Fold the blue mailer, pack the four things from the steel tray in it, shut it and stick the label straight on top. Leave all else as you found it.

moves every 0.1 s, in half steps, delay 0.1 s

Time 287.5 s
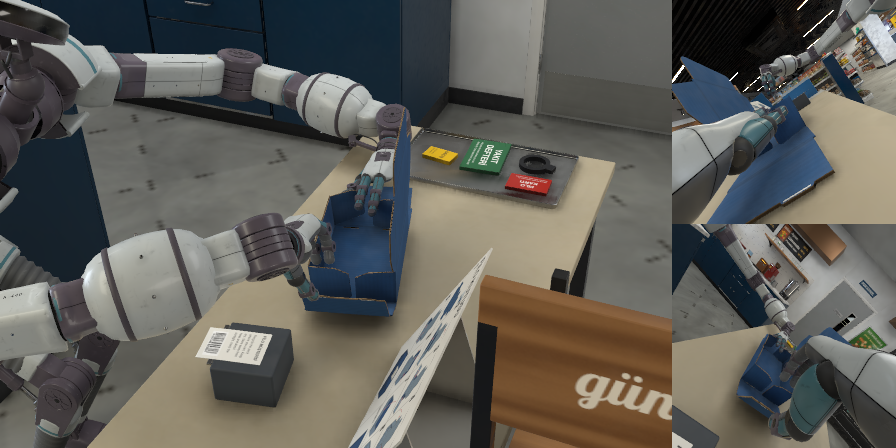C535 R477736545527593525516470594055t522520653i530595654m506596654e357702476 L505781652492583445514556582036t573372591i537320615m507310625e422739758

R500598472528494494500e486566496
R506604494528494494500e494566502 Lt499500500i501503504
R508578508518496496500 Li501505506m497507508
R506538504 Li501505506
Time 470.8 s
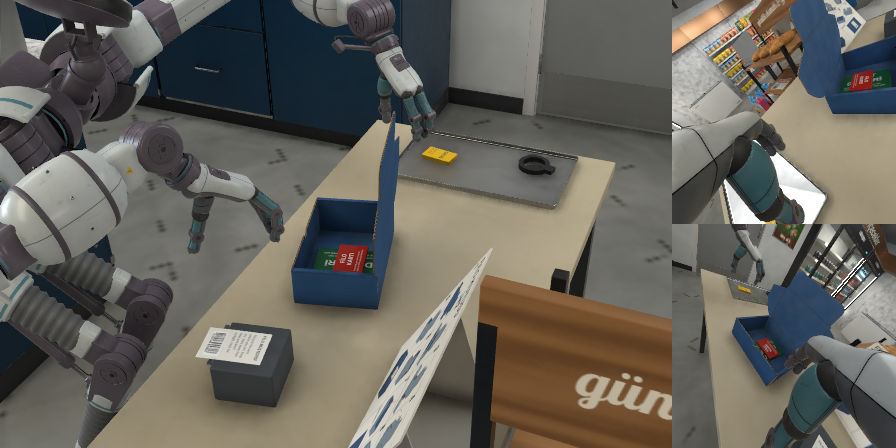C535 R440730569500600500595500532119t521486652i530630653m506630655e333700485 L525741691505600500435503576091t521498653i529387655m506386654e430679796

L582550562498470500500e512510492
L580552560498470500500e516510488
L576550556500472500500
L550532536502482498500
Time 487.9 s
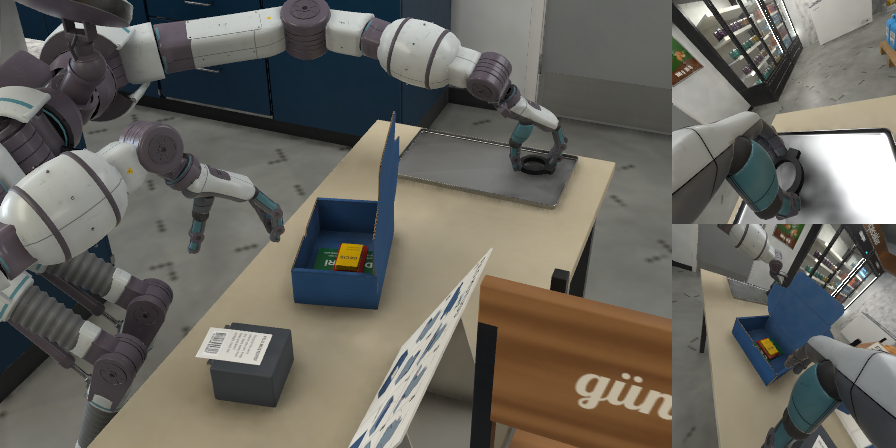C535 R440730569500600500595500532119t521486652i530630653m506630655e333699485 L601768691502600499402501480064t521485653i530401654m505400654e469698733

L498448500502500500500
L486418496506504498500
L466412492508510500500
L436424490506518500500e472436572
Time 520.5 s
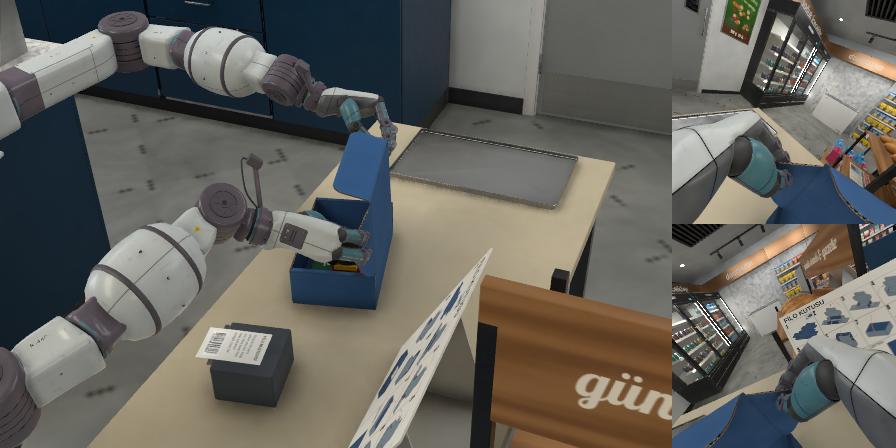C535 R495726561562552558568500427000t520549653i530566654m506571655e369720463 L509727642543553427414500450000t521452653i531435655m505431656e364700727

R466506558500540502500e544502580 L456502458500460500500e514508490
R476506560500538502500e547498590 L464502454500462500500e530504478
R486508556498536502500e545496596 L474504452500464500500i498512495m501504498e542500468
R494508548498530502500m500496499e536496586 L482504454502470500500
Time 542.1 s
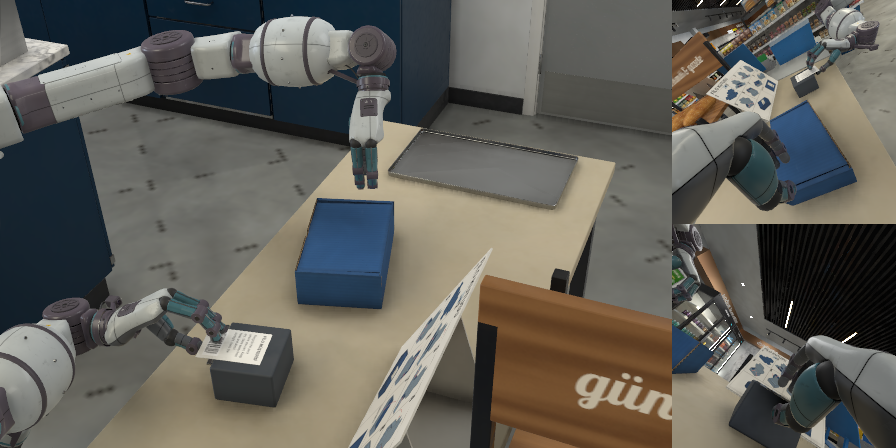C535 R431756531586549483548413491030t522533654i530583655m505583654e341725435 L501737631500600500501500600030t522467653i530417655m506416655e399696684

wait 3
Rt500504500i500498500m500498500
Rt500507500i500494500m500495500
Rt500507500
Rt500506500i500494500m500495500
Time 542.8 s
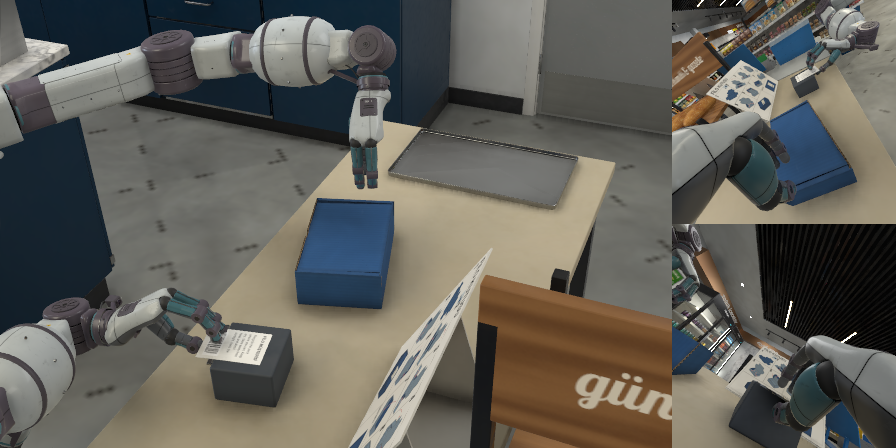C535 R431756531586549483548413490025t522536654i530581655m505581654e341725435 L500736631500600500501500600030t522467653i530417655m506416655e399696684

Rt500506500i500494500m500495500
Rt499506500i500494500m500495500
Rt499506500i500494500m500495500
Rt500506500i500494500m500495500
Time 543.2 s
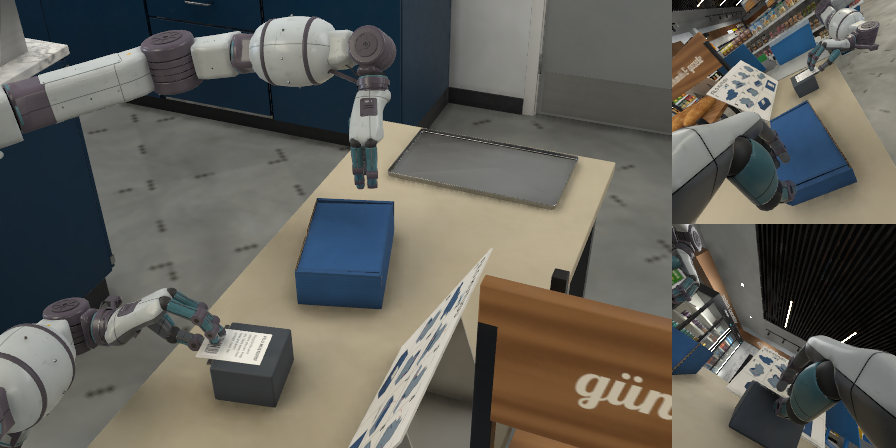C535 R431756531586549483548413490010t522544654i530573655m506575654e341725435 L500736631500600500501500600030t522467653i530417655m506416655e399696684

Rt500506500i500494500m500495500
Rt500505499i500498499m500495500
Rt500501499m500495500
Rt500506498i499494498m500499499
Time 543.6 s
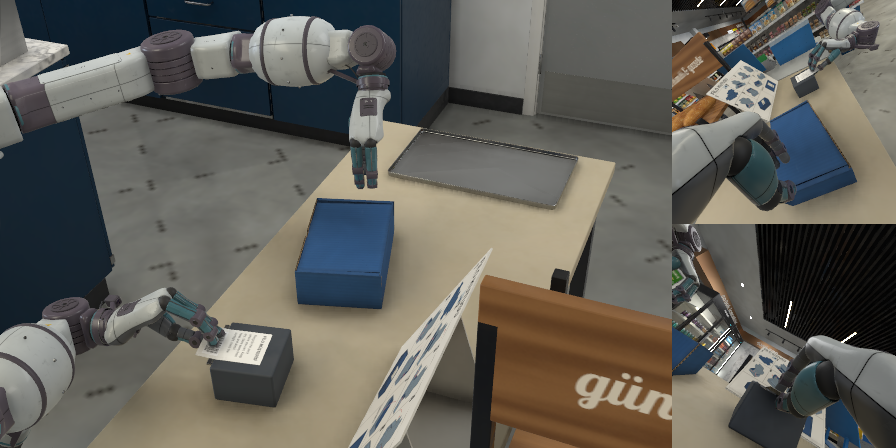C535 R431755531586548483547412490000t521549654i530569656m505570655e341725435 L500736631500600500501500600030t522467653i530417655m506416655e399695684

Rt501510497i499491498m501498498
Rt501515496i499489497m501497498
hold
Ri500489496m500496498
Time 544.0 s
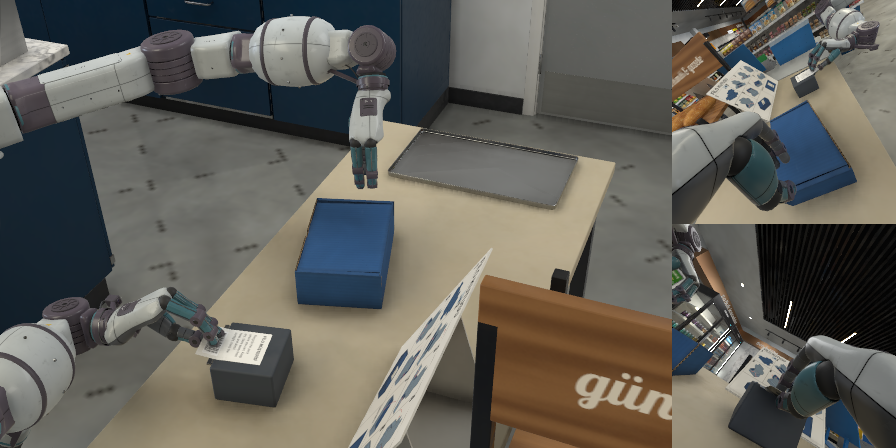C535 R431755531586548483547412490000t521550653i530569656m506569655e341725435 L500736631500600500501500600030t522467653i530417655m506416655e399696684

hold
Rm500495498
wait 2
R492494502
R482482504
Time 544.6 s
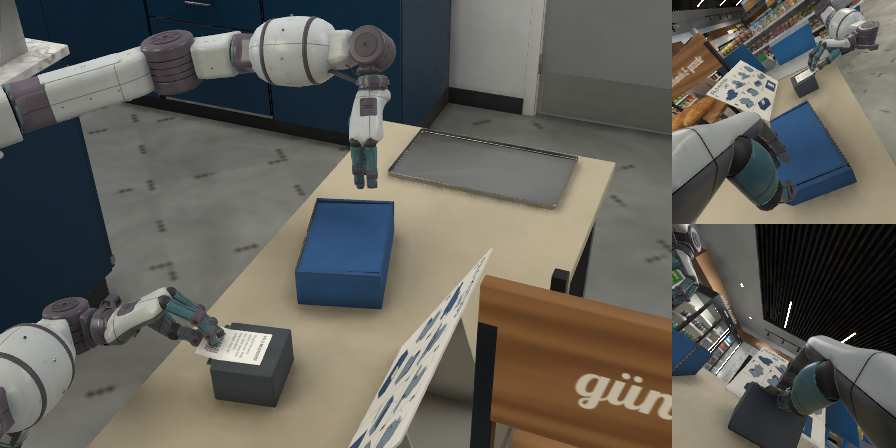C535 R431755531586548483547412490000t521552653i530568656m506569655e341725435 L500736631500600500501500600030t522467653i530417655m506416655e399696684

R472460506500500500500e496482494
R470440506500500496500e496474490
R472420508498500492500e500466492
R476412516496500488500e510468502
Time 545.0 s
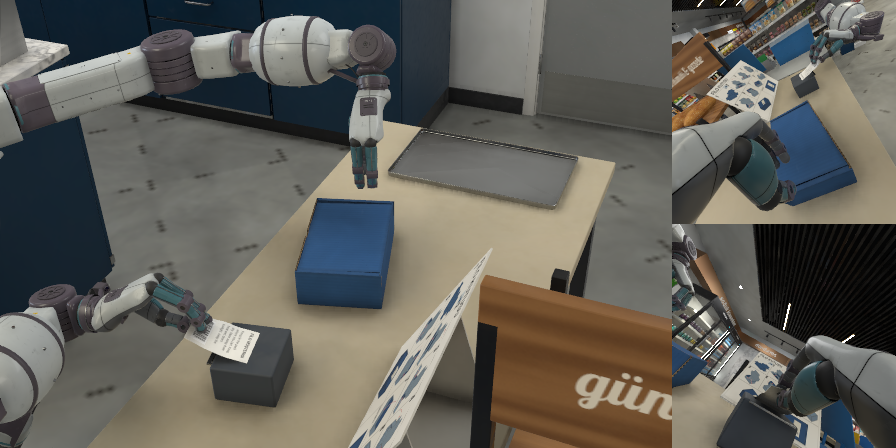C535 R426746532587547483546412490000t521552653i530567655m506569654e341722434 L500736631500600500501500600030t522467653i530417655m506416655e399695684

R504424544498498490500e540474530
R536448572498498492500e570486558
R563476588498498496500e584498578
R571492592500498498500t502507497i499492497m500497498e582504584
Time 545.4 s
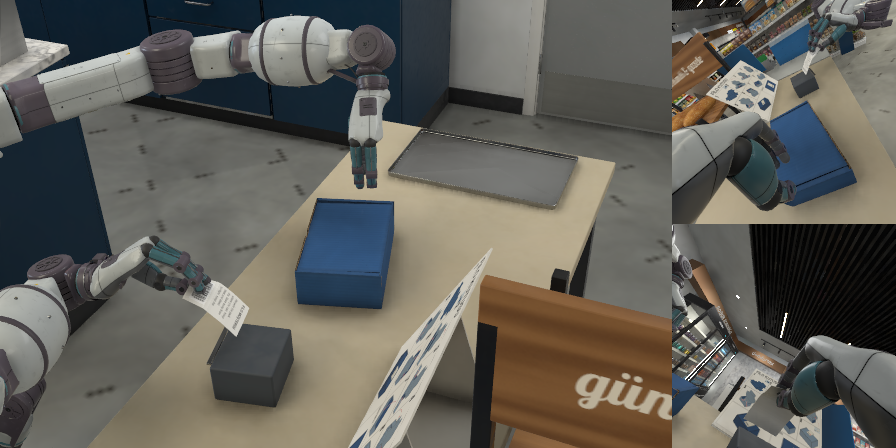C535 R428732542590541483540409493000t521552653i530567655m506569654e348717438 L500736631500600500501500600030t522467653i530417655m506416655e399695684

R573502592t502508497e576508584
R573500592500496500500t502510496i499491497e571506588
R573500592t502512496i500491497e562506584
R573500592500496498500e558506586
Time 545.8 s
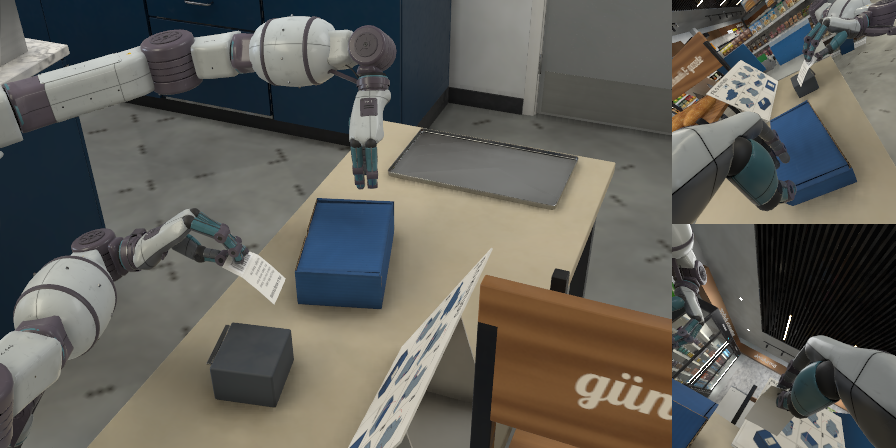C535 R443732561590541484540409493000t521551653i530567655m506568654e364718456 L500736631500600500501500600030t522467653i530417655m506416655e399695684

R575500592500496498500e552506586
R575500592500496500500e549504588
R575500592500496500500e545502588
R573502592e541504588
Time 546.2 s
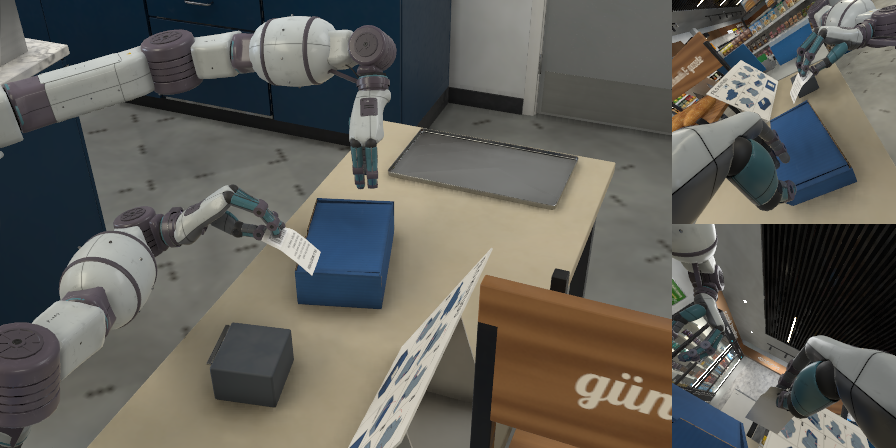C535 R458732579590541485540409494000t521551653i530567655m506568654e375719474 L501736631500600500501500600030t522467653i530417655m506416655e399695684

R573502592500496500500e535506588
R573500592502494500500e531502590 L500500500
R573500592e529498594
R568500584e523502588
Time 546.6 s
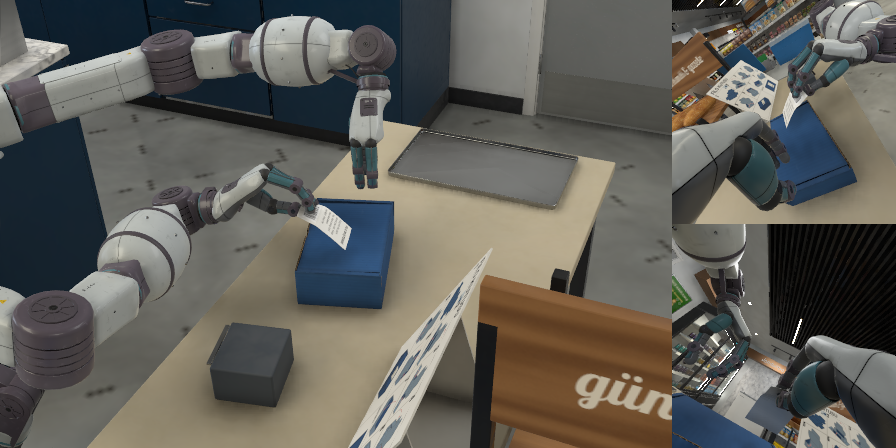C535 R473732598590541488540409494000t521551653i530567655m506568654e383720492 L500736631500600500501500600030t522467653i530417655m506416655e399695684

R544502556500496500500e512506556
R518502522e504502520
hold
Rt502508498i499494498m500498499
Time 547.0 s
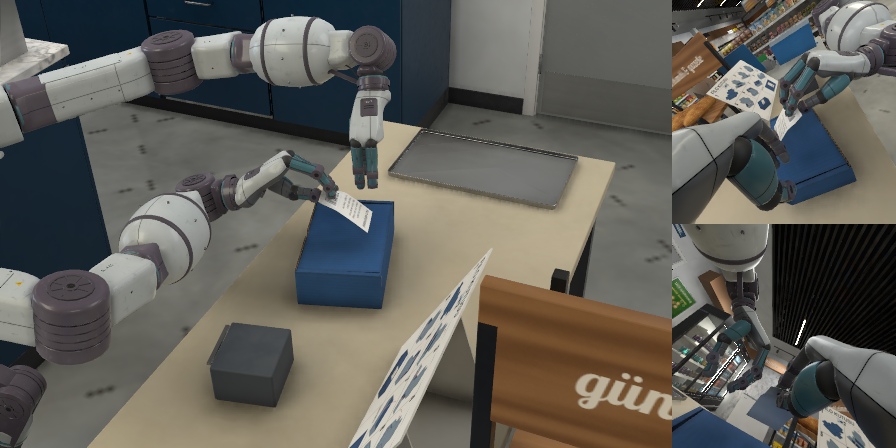C535 R481732608591541489541409495000t521551653i530567655m506568654e386720505 L501737631500600500501500600030t522467653i530417655m506416655e399695684

hold
R508512500
R520532496500498500500
R518542494
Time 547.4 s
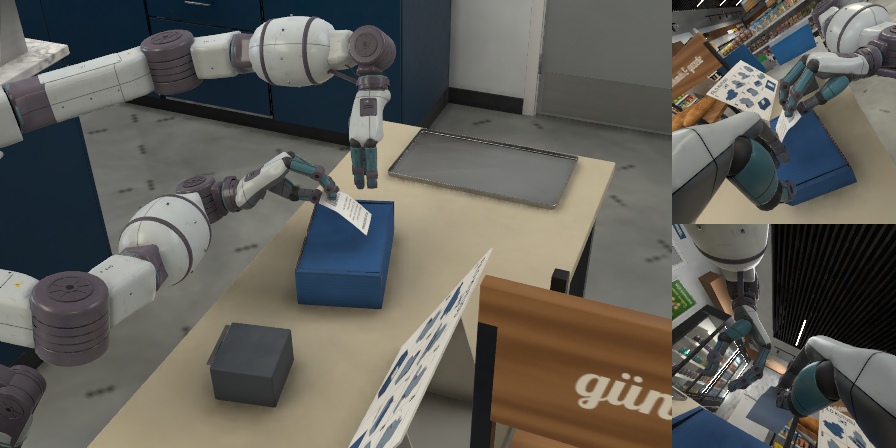C535 R481734608591541489541409495000t521551653i530567655m505569654e386721505 L500736631500600500501500600030t522467653i530417655m506416655e399695684

R504536496e498516500
R488526502e498508500 L498502478
R480524504e498510500 L496506440
R480528502e498516500 L495510408
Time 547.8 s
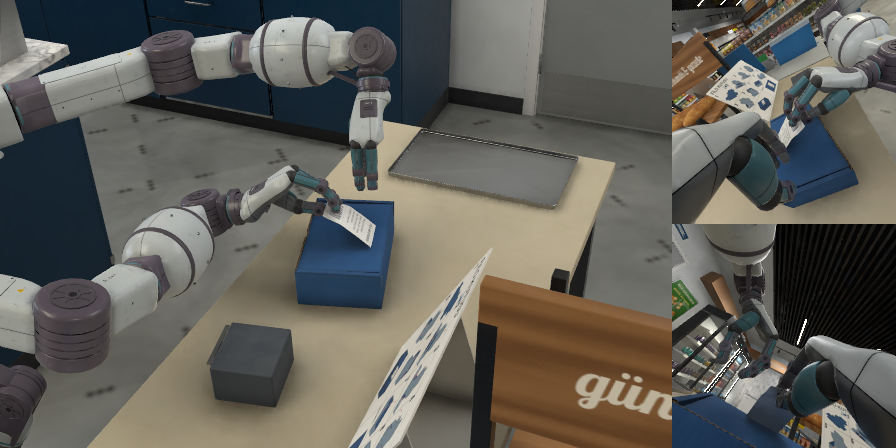C535 R482741607591541490541409495000t521551653i530567655m505569654e385724505 L500737628500600500501500600030t522467653i530417655m506416655e399696684

R484532500e498518500 L497514394
R490530498e498516502 L497516400
R494526502 L495522412
R496518502 L496532436
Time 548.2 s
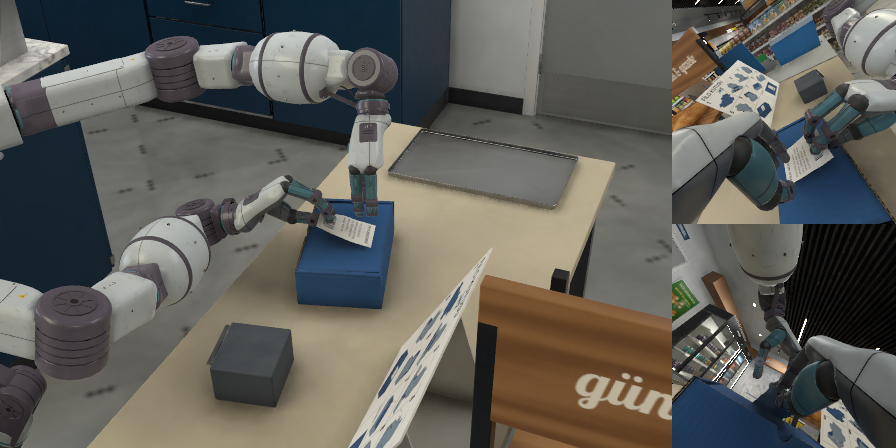C535 R479747607591541490541409495000t521551653i530567655m505569654e385727505 L499740608500600500501500600030t522467653i530417655m506416655e402696677

L498540464500500500500
L500544488
L500544498
L500542500502500500500e498514502
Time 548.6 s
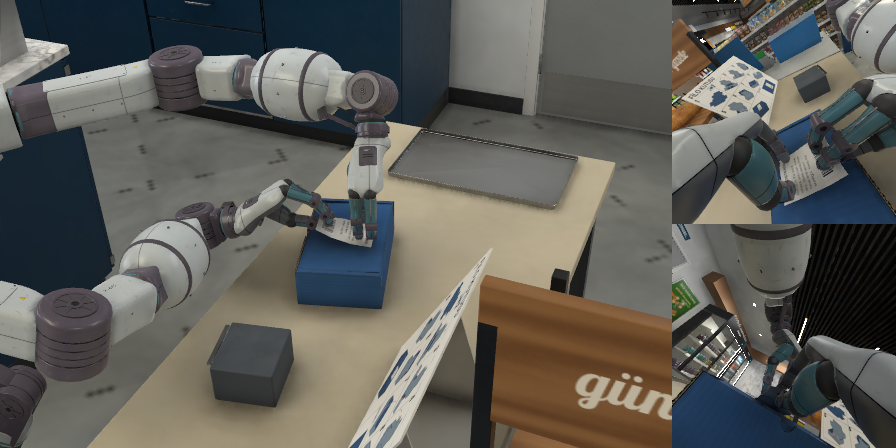C535 R478748608591541490541409495000t521551653i530567655m505569654e384729505 L499748601500600501501499600030t522467653i530417655m506416655e403700674

L500542500e500510500
Rt502509497i500492497 L500546502
Rt502511496
Rt502512496i499491497 L502546504t500500501
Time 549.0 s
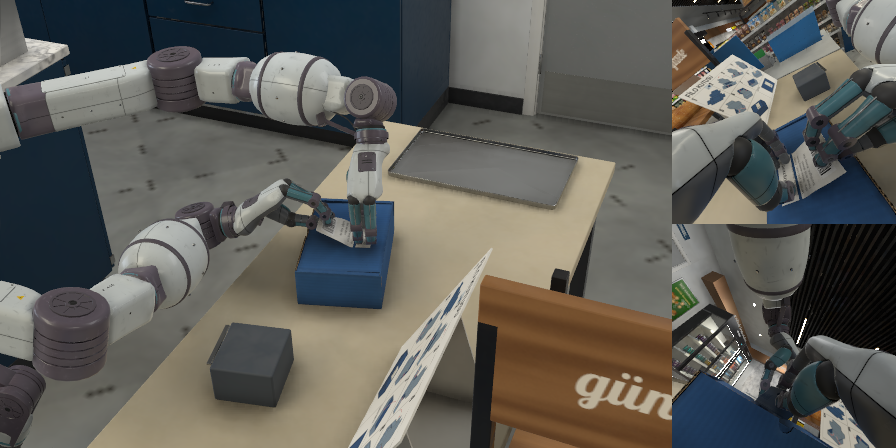C535 R478748607591541490540409495000t522551654i530567655m505568654e384729505 L499750601500600500501500600029t521468653i530419654m506418654e404701674

Rt502513496m501497499 Li500497501m500497501
hold
Rt501509497i500493497m500498499 Li501496501
Rt500503499i500498499m499500500 Lm499497502
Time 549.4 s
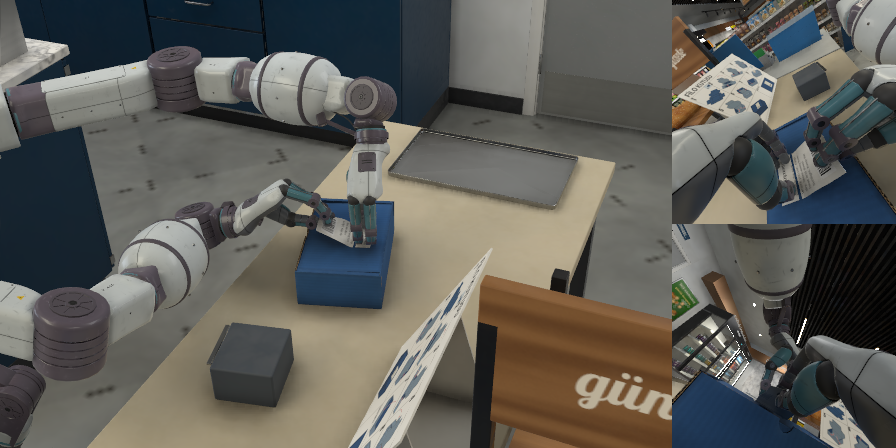C535 R478748607591541490540409495000t522551654i529567655m506568654e384729505 L499749601500600501501499600028t521467653i529418654m506418654e404701674

Rt500499500i500501500 Lm499496502
Rm500501500
Rt500499500i500501500m500502500 Li501496501
Ri500502500 Li501495502
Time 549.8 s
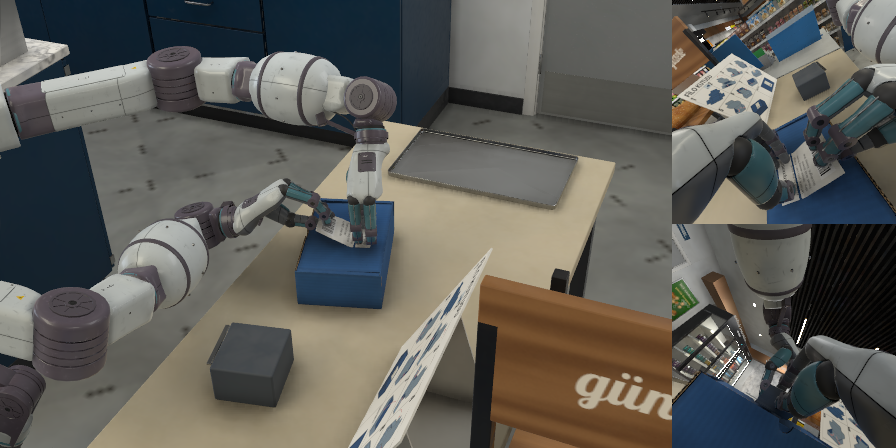C535 R478748607591541490540409495000t521548654i530568655m505568654e384729505 L499749601500600501501499600028t521467653i530418654m506418654e404701674

Rt500498499i500504500m500504500
Rt500493499i500507500m500507500 Lm500495503
Rt500491498i500507499m500508500
Ri500504500m500505501 Li500494502
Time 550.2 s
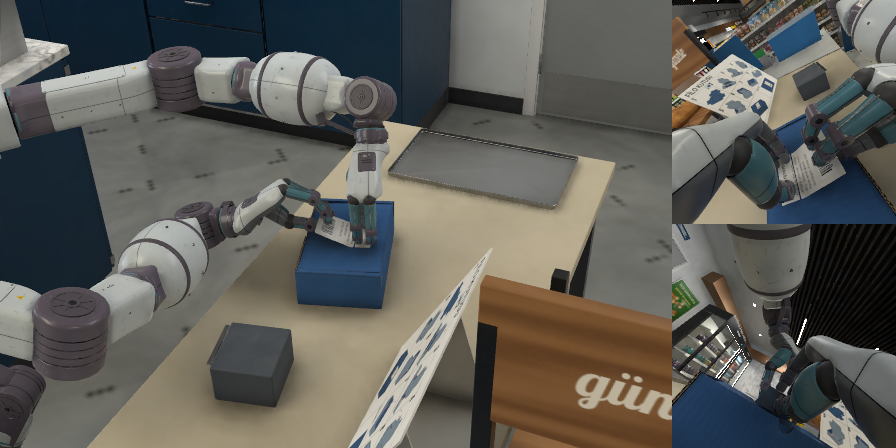C535 R478748607591541490540409495011t521542654i530573655m505574654e384729505 L499749601500600500501500600028t521467653i530418654m506418654e404701674

Rm500501501
Rm500498500 Lm500494502
hold
Rt500502500 Li500493501
hold
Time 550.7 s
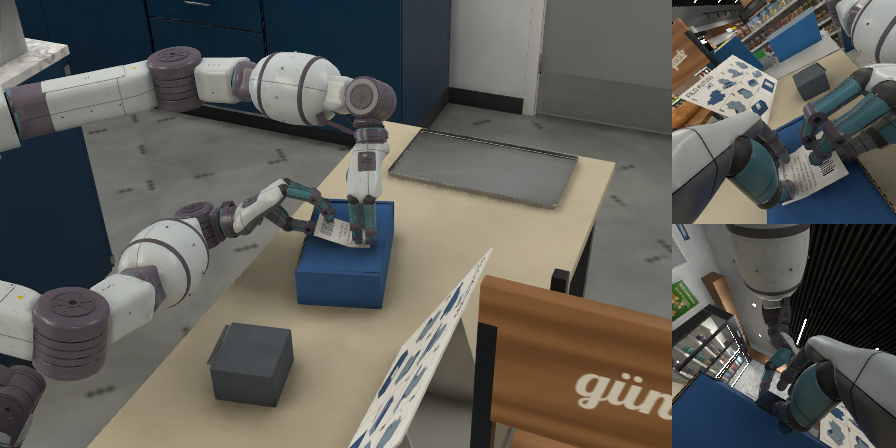C535 R478748607591540490540409495018t521537652i530575655m505576654e384729505 L499749601500600500501500600028t521467653i530418655m506417654e404701674

Rt500503500 Li500493501
Lt501502501m500494503
Rt500503500
Li500493502
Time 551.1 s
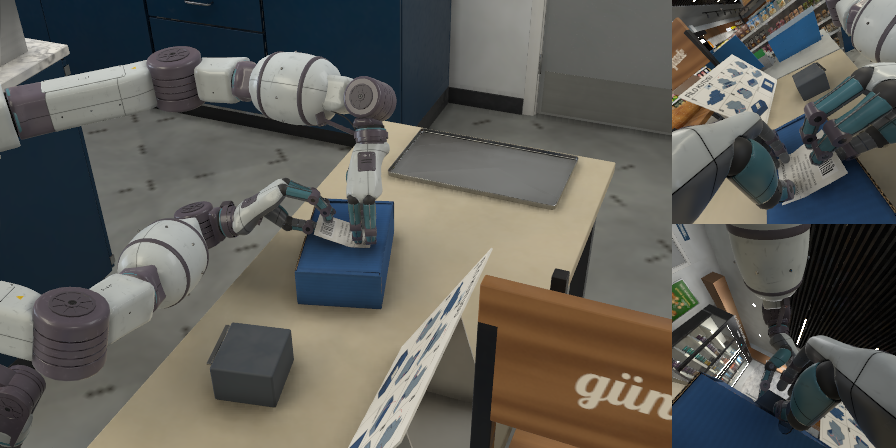C535 R478747607591540490540409495016t521539653i530575655m505576654e384729505 L499749601501600500501500600029t521466653i530417654m506417654e404701674

R504506500t501502500
R502506500t501502500 Lt501503500
R498506502
R498506502 Li500492501
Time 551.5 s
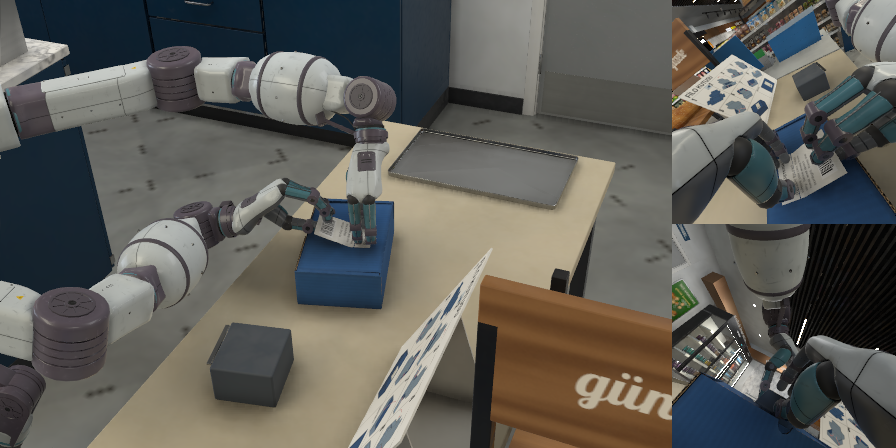C535 R477747607591540490540409495015t521540653i530575655m505576654e384729505 L499749601501600500501500600028t521466653i530418655m506417654e404701674

R496506502 Lt501503500
R494504502
R494504502t500503499 Lt501503501
R492502504 Li500491502
